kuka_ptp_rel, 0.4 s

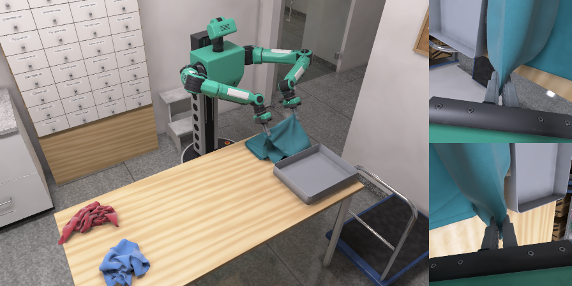R joints 115 29 -122 103 -107 57 -9, 686 -129 180, 55 0 -84, 84 -1 55, 7. L joints 97 34 -97 103 -116 75 -18, 680 120 184, 54 0 -84, -84 3 -54, 6. Torso joints 586. Base. Camera 1765 -1340 1369, -63 48 -62, 61 79 -1

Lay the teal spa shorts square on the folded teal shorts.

R: PTP_REL {A1 -0.21, A2 0.79, A3 -0.62, A4 3.56, A5 -4.90, A6 0.26, A7 5.04}
R: GRIP(4.1)
L: PTP_REL {A1 -0.56, A2 0.80, A3 -0.74, A4 3.53, A5 -3.53, A6 0.28, A7 3.40}
L: GRIP(5.0)
